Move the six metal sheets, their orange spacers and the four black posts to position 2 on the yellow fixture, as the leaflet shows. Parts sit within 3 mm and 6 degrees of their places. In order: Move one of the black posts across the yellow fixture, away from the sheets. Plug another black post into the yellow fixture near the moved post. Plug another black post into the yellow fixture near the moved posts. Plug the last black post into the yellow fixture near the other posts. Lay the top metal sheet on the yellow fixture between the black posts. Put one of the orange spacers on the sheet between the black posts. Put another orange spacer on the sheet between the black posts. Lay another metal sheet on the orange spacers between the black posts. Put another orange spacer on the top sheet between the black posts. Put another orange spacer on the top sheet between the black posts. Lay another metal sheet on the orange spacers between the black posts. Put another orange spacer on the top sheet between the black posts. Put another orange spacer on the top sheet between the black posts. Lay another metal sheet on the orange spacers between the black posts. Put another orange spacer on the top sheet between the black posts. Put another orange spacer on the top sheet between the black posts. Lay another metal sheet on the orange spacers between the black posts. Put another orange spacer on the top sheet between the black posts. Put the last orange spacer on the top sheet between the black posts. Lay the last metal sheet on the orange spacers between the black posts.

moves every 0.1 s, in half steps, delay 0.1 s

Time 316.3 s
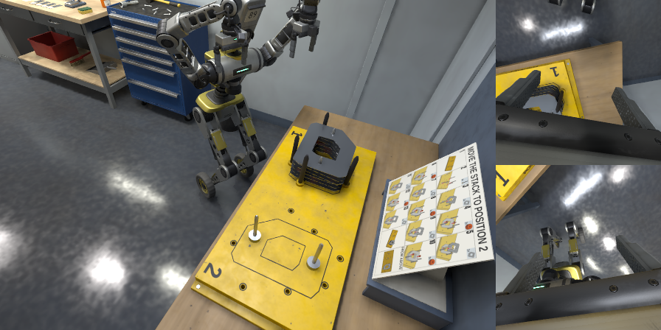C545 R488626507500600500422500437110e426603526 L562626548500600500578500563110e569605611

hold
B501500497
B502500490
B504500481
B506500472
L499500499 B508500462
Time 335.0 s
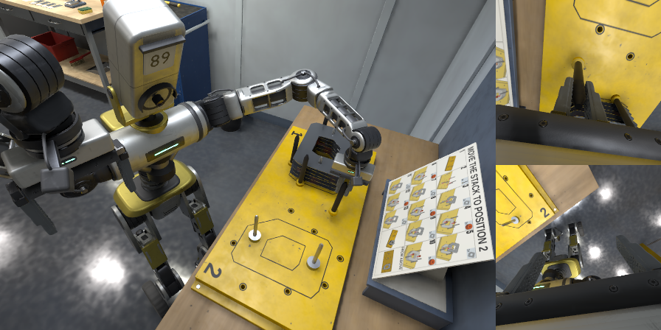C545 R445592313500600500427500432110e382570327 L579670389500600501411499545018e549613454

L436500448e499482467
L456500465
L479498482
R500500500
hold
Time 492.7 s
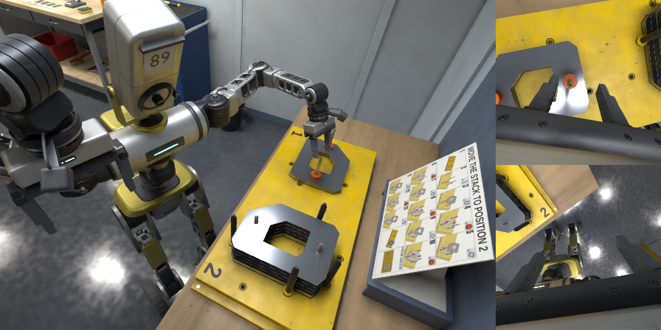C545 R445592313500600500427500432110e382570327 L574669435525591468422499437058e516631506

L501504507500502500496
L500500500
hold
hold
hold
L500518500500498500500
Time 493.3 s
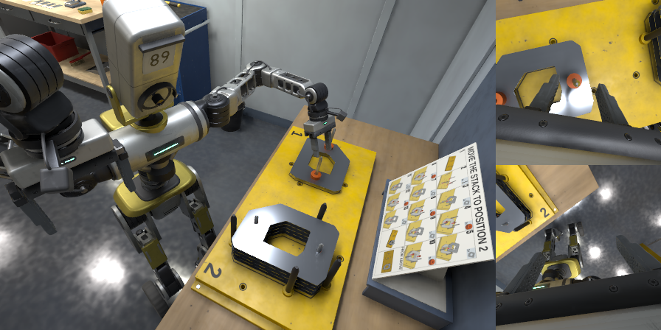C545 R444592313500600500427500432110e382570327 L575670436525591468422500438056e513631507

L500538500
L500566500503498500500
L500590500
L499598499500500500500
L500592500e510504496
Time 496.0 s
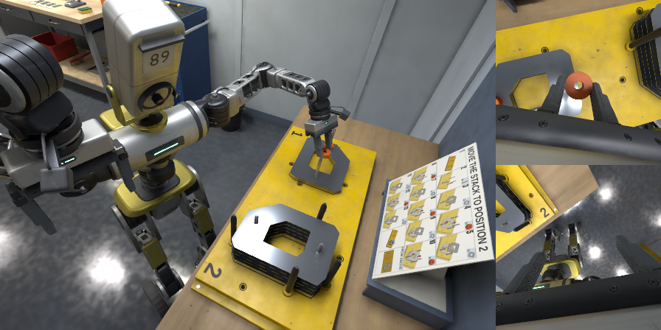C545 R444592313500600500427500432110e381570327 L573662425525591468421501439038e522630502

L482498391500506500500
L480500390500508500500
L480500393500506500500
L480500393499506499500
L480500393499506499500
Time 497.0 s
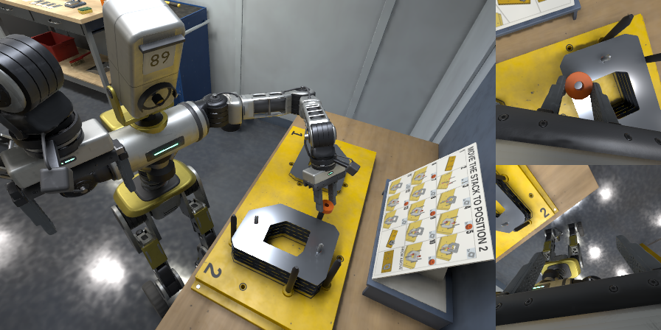C545 R444592313500600500427500432110e382570327 L562661366520592465414500448038e552629454

L485536414499506499500
L489544446
L496540479
L501524496
L500508500
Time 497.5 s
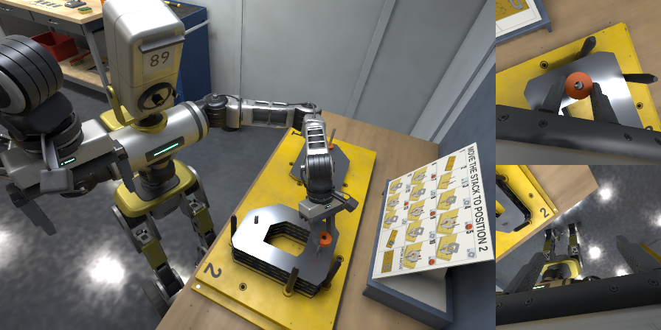C545 R444592313500600500427500432110e382570327 L559669347520591464412500452038e553632437

hold
hold
L501512501
L503524503
L501538501
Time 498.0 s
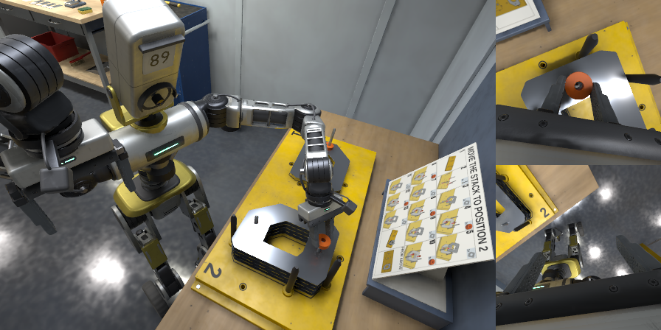C545 R444592313500600500427500432110e382570327 L559672347520591464412500452038e553633438

L501544501
L500540500
L500530500501500501515
L499516501501500501514
L500504500500500500500
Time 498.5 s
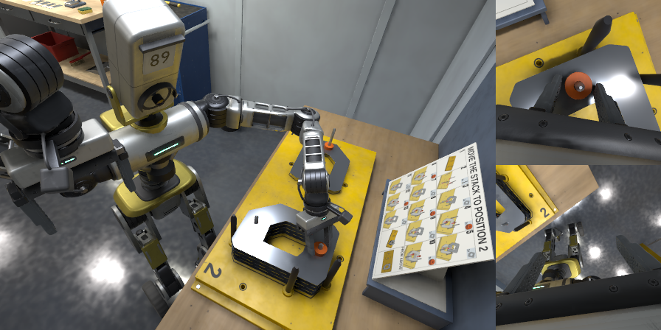C545 R444592313500600500427500432110e382570327 L559682347519592465412500452053e553637438

L500500500
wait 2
L500480500
L501456501
L501426501e501466496
Re499498499 L503410511e501456504
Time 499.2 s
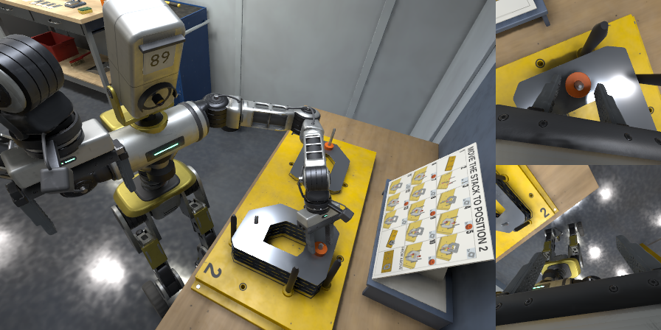C545 R444592313500600500427500432110e382570327 L559677347519591464412500452052e553636438

L511424545500504500500
L523454582500506500500
L531480602500508500500
L531494608500508500500
L530500606501508501500
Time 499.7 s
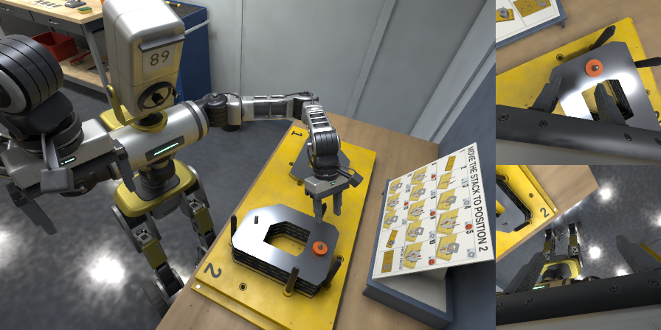C545 R445592313500600500427500432110e381570327 L563661363518591463410500456052e552630453

L530500606501510501505
L531500608500510500500
L531502608500508500500
L530500606500508500497
L530500606501508501500
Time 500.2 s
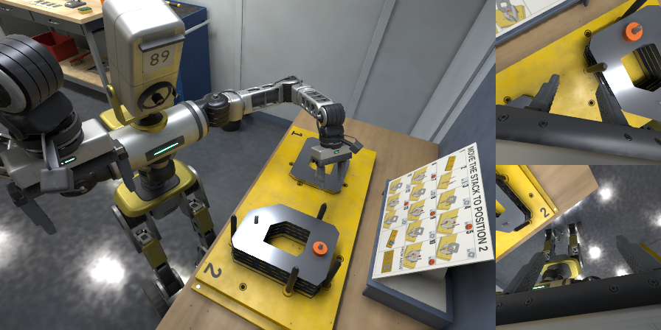C545 R444592313500600500427500432110e381570326 L572661392515591462407500463057e542630480

L531500608501508501500
L531500608500508500500e452500557
L530502606501508499500e455504548
L530502606501508499500
L531504608500508500505
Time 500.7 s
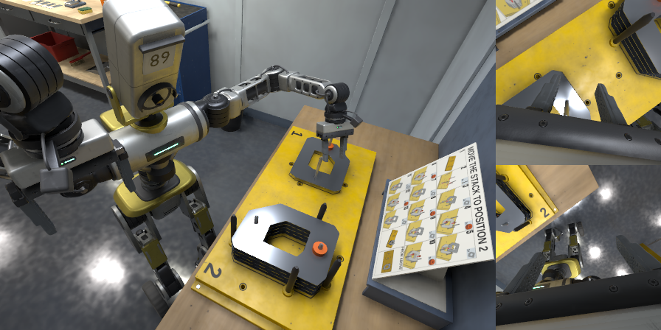C545 R444592313500600500427500432110e382570327 L580661422512591461404500471054e528630497

L531508608501508501500
L530510606501508501497
L530512606500508500500
L530516606501508499500
L530520606501508499500e496506504
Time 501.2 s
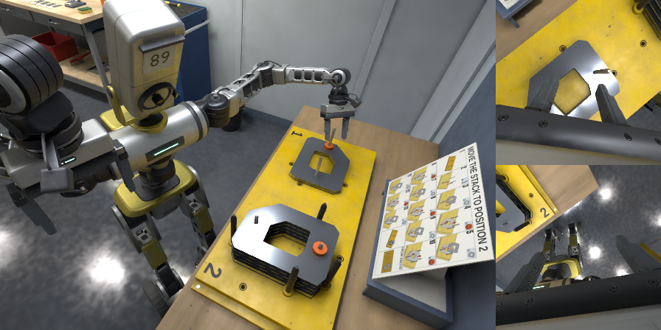C545 R444592313500600500427500432110e382570327 L588663452508591459402499478056e520629504

L530522603501506499500e504508499
L528524596501506499500
L521520575503506500500
L516514550
L508506523
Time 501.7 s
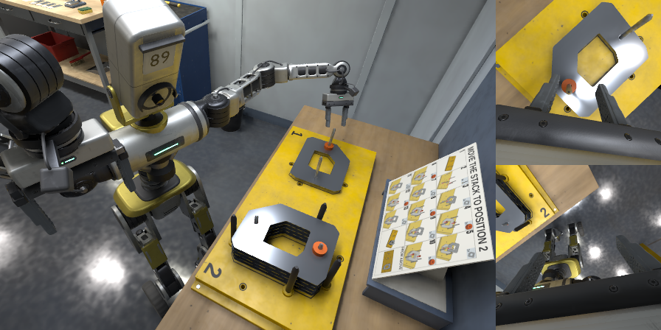C545 R444592313500600500427500432110e382570327 L595669478506591459401500485056e521630503

L501502507500500500500
hold
hold
hold
hold
L503516500
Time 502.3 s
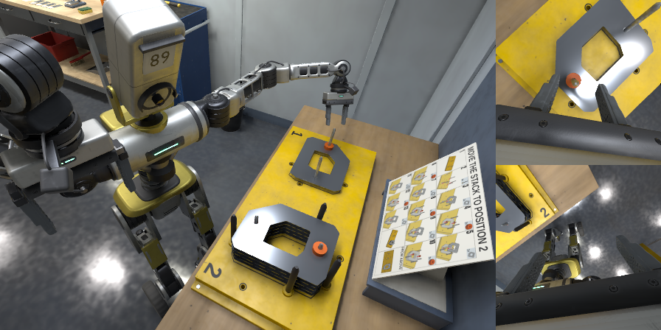C545 R444592313500600500427500432110e382570327 L596670481506591459401500485056e522630502

L504538499
L504566499501500499500
L501588499
L500598500
L499592501
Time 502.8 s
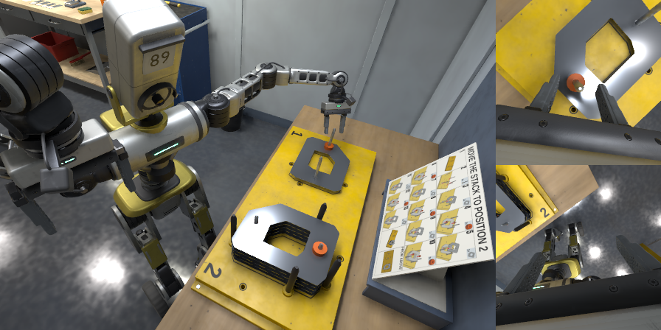C545 R444592313500600500427500432110e382570327 L597683481506591460401500485056e521630502

L500568503
L500542500
L500520500
hold
hold
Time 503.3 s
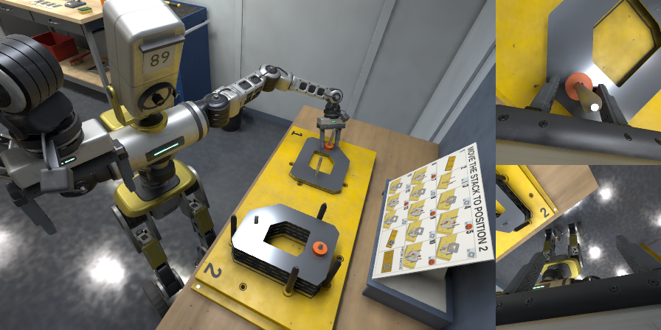C545 R444592313500600500427500432110e382570327 L597700481506591460401500485056e524631501

L500498500500500500470
hold
L500500500
Le500506500
hold
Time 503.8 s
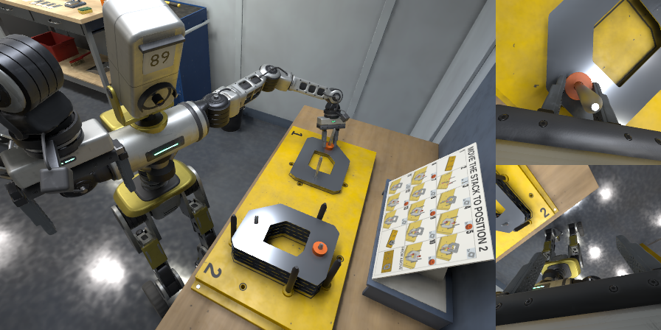C545 R444592313500600500427500432110e382570327 L597699481506591460401500485037e524631501

hold
hold
hold
L500482500
L500460500
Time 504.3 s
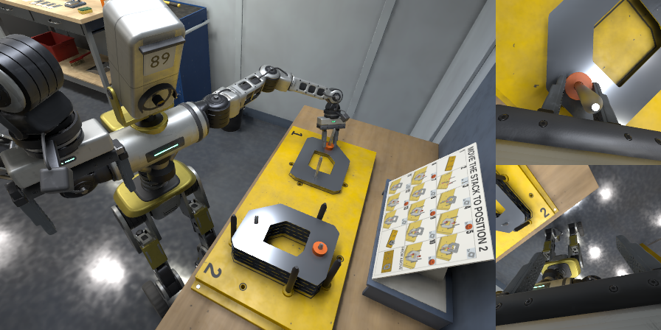C545 R444592313500600500427500432110e382570327 L597699481506591460401500485037e523632501

L500432500
L500410500
L500398500
L496398496e500500503
L480414475
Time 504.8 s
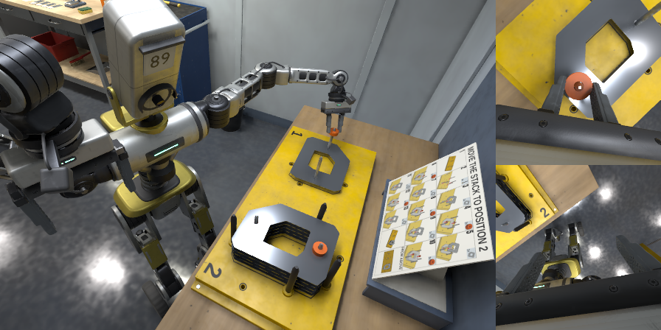C545 R444592313500600500427500432110e382570327 L597677481507592460401501485037e521630503

L463432449499504501500
L449460432
L442482419499506501500
L436494414499508501500
L435500412499506501500e479506513
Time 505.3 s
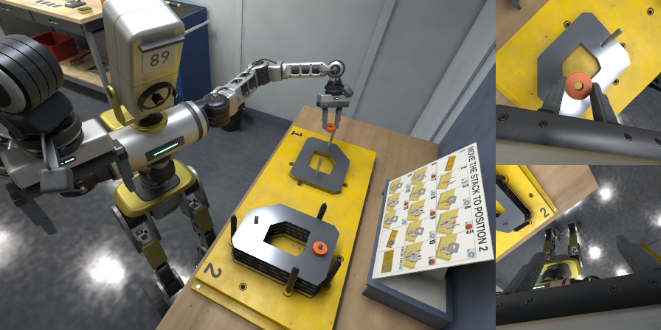C545 R444592313500600500427500432110e382570327 L585664465505592460401500488037e515630506

L435502412497506500500e482508510
L435502412497506500500e489504506
L436502411499506501500
L438502412499506501500
L436502414499508501500
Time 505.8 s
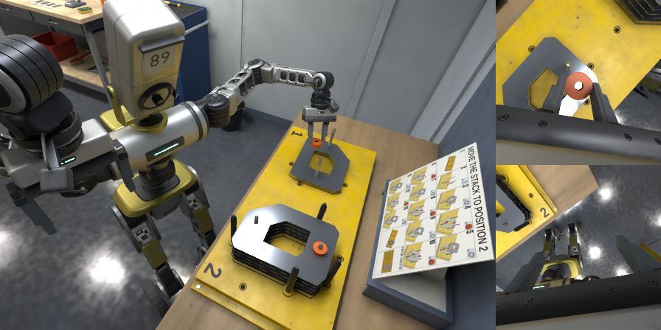C545 R444592313500600500427500432110e382570327 L567664441503592460400501494037e511630508

L435502412499508501500
L435502412499506501500e534502480
L436502414499506501500e541506476
L436502414499506501500
L436500414499506501500
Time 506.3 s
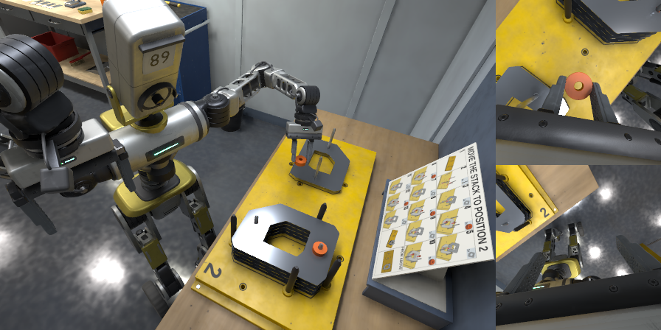C545 R444592313500600500427500432110e382570327 L549665417500591460400500500037e519630504

L438502415500506500500
L436502414500506500500
L435500415499506501500
L435500415499506501500
L438502415499506499500
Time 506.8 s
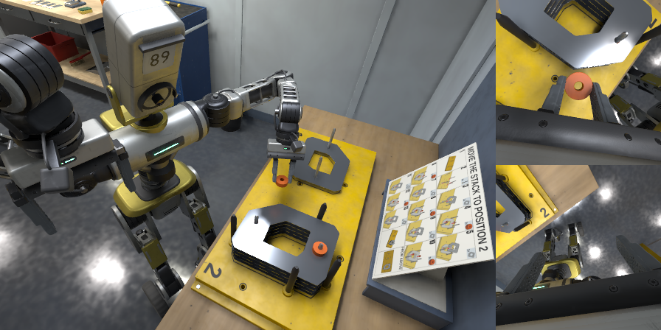C545 R444592313500600500427500432110e382570327 L532665393497591460400500505037e536630488

L438504415499506499500
Re501500501 L438506415499506501500e547498385
L442512422e534496390
L460520446500504500500e520502426
L477526472
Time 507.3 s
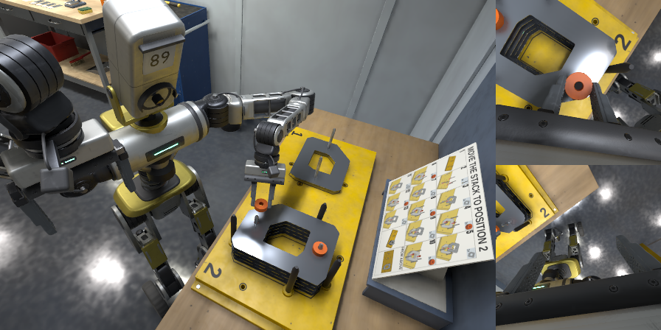C545 R444592313500600500427500432110e382570327 L515667371496591460401500510037e551630458

L493516490
L499504499
hold
hold
L501512501
L501526501499500499500
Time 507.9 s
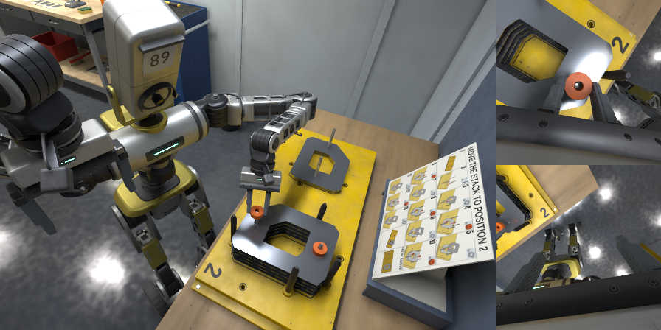C545 R444592313500600500427500432110e382570327 L514670369495591460401500511037e552631453

L500538500
L500544500
L500540500
L500530500500500500515
L500516500
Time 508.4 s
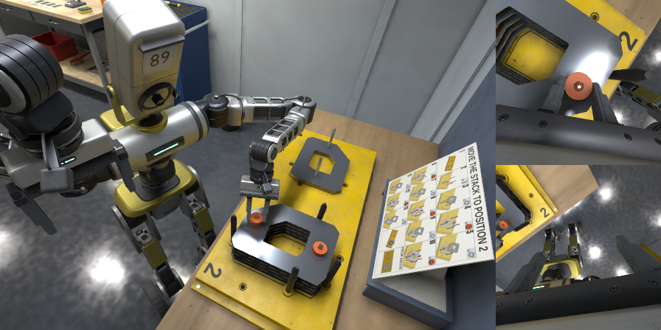C545 R444592313500600500427500432110e382570327 L514680369496591459401500511037e552636454

hold
hold
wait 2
L500482500
L503462503
L516444513503502500500
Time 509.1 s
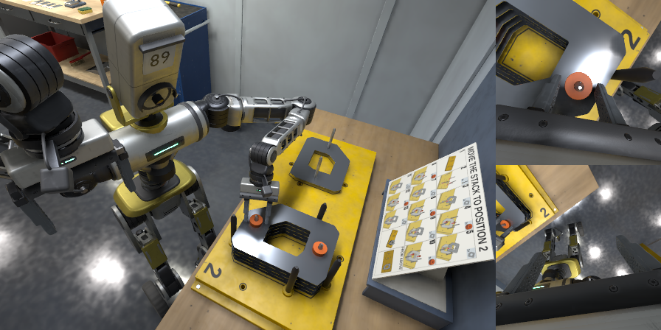C545 R444592313500600500427500432110e382570327 L514681369496591459401500511052e552636454

L531434525504504499504
L552450547507506499500
L571478565510508499500
L581494572511510497500
L581500572513510496505
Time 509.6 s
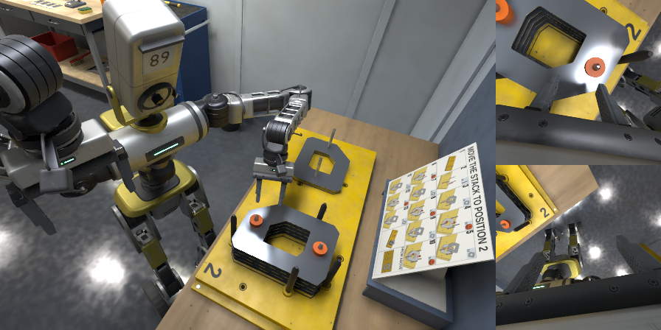C545 R444592313500600500427500432110e382570327 L525668379495593464401501516056e549631466

L582502571513508496500
L582502571511508497503
L581502572511510497500
L581502572513510496500
L581500572513510496500
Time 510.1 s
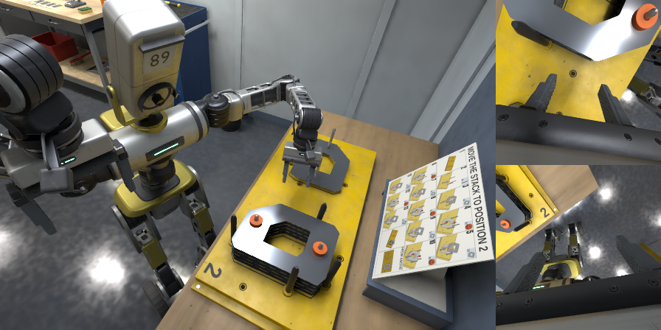C545 R444592313500600500427500432110e382570327 L547668399495597475403501524064e541631482

L582500571513510496505
L582502571513508496500
L581504572513508496500
L581504572511510497500
L582504571510510496500
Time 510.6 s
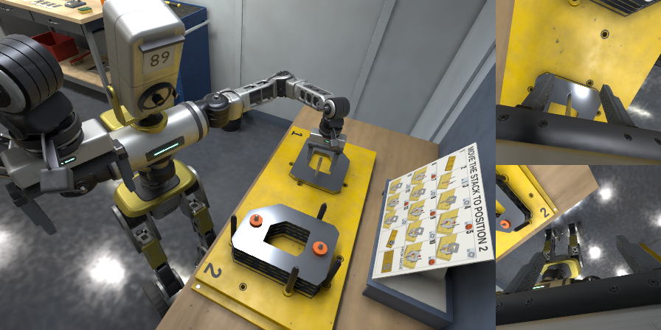C545 R444592313500600500427500432110e382570327 L570668419496599486406501533069e537631487

L583504569511508494500
L581506569513508496505
L579508568510508496500
L576508565510508496500
L559506551508506497497
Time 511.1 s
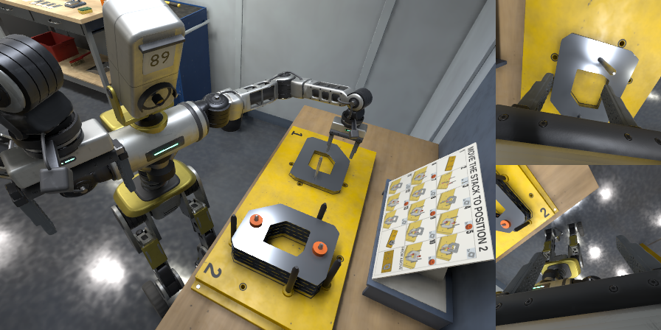C545 R444592313500600500427500432110e382570327 L592670438498600496409500541074e539631485

Re499500501 L540504531506504497500e508494486
L521502513
hold
hold
hold
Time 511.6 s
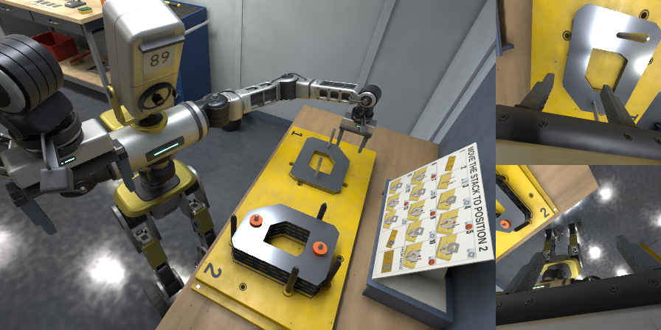C545 R444592313500600500427500432110e382570327 L601671446499600500410499544071e541630482

hold
hold
L500520500
L500544500500500497500
L500572500
L500596500
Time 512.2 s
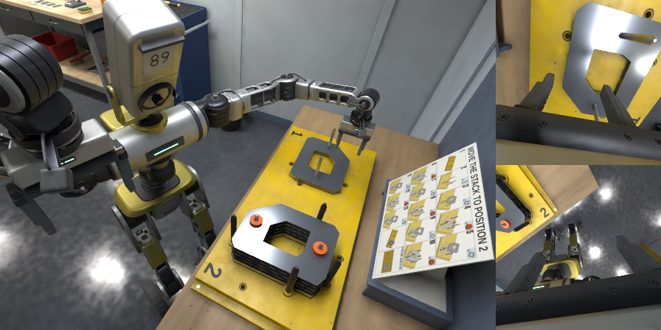C545 R444592313500600500427500432110e382570327 L601675446500600500410500544071e540631483

L500606500
L500600500
L500574500
L500546500
L500522500
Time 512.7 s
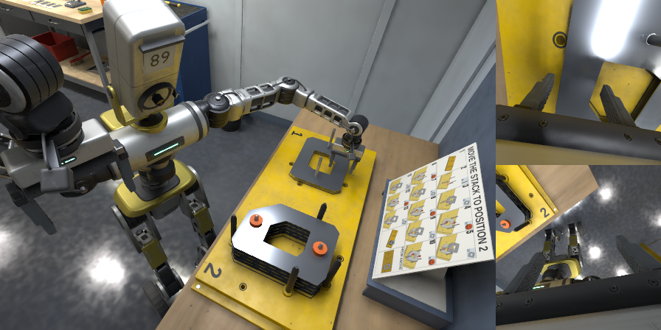C545 R445592313500600500427500432110e382570327 L601701446500600500410500544071e540634483

hold
hold
L500498500500500500469
hold
L500500500
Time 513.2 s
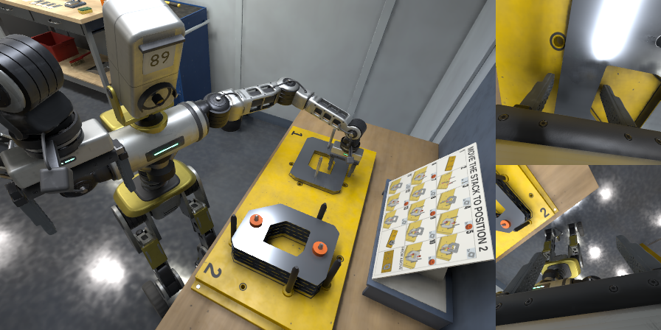C545 R444592313500600500427500432110e382570327 L601704446500600500410500544063e540635483

hold
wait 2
L500482500
L500460500
L500428500
L500404500
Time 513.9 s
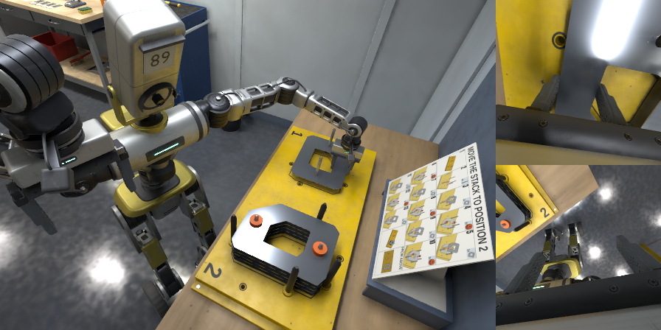C545 R445592313500600500427500432110e382570327 L601700446501600500410501544054e540634484

L500392500
L499394499501498501500
L489400486501490501500
L480410472500482500500
L468438456500474500500
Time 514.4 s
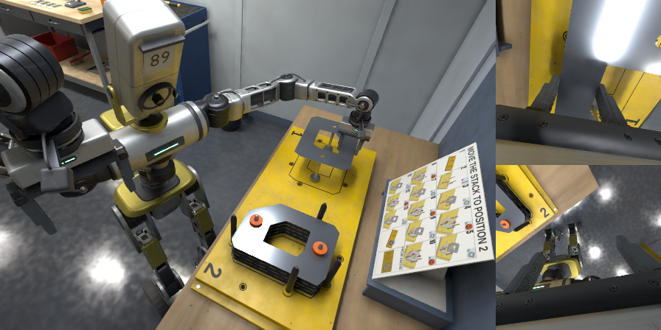C545 R445592313500600500427500432110e382570327 L600672445500600500409500541054e540631483

L459466445500466503500
L456486439500464503500
L458494438500464503500
L456498439500464503500
Re501500499 L456500439499464501500e508494486
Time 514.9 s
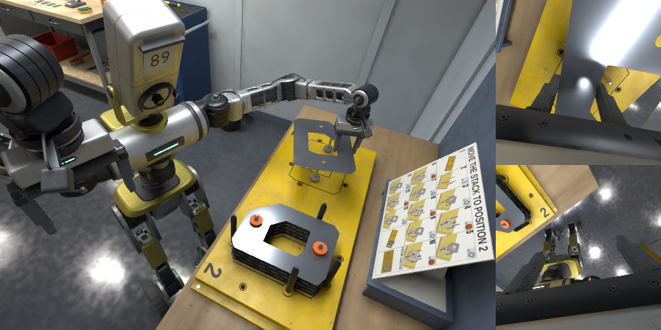C545 R445592313500600500427500432110e382570327 L590662431500600500401500511054e542630480

L453500439500464500500
L455498441500464500500
L456500439500464503500
L456500439500462503500
L456500439499462501500
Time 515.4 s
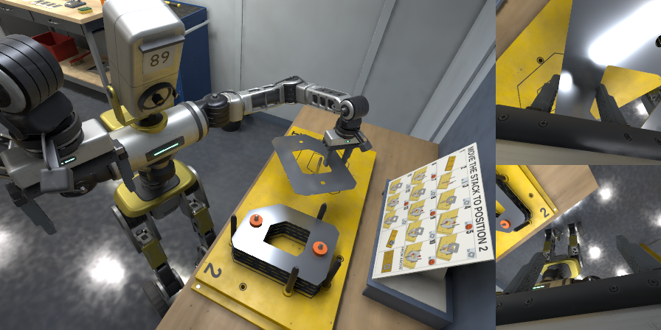C545 R444592313500600500427500432110e382570327 L578662414500600500403500476054e545630474

L456498439499464501500
L456498439499464501500
L456500439500464500500
L456500439499464501500
L456500439500462503500e511490455
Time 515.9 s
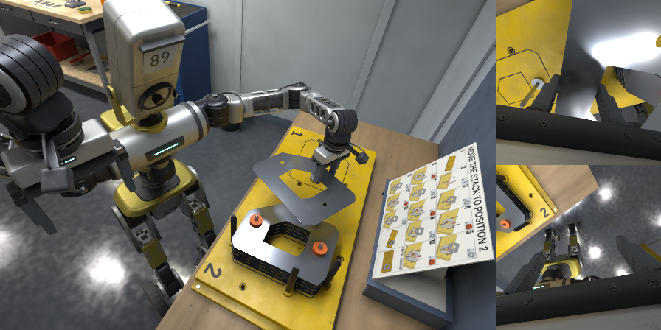C545 R445592313500600500427500432110e382570327 L566663397501600500418500443054e550630464

L455502441500462503500e511492449
L456506439499464501500e510500448
L458510441499464501500e507500451
L459510445500466500500
L468508456500474500500
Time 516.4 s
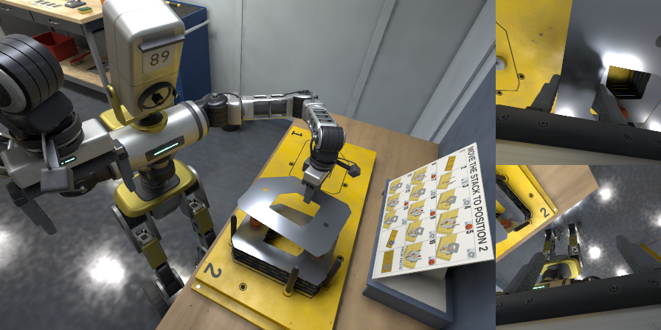C545 R445592313500600500427500432110e381570327 L554664380500600500443500418054e552629450

L479506470499482501500
L490504487
L497500497
hold
hold
